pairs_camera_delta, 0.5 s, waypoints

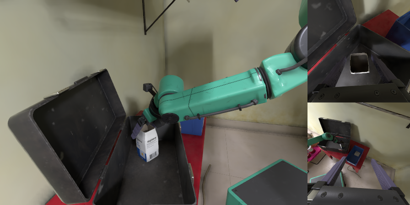R 362 -429 651, -69 68 24, -5 -38 92, 80. L -35 103 592, -35 59 73, 76 -28 59, 80. Camera 847, -5 -93 -36

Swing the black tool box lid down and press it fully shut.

R: position x=-3 y=-46 z=-17 | L: position x=-2 y=-46 z=-18
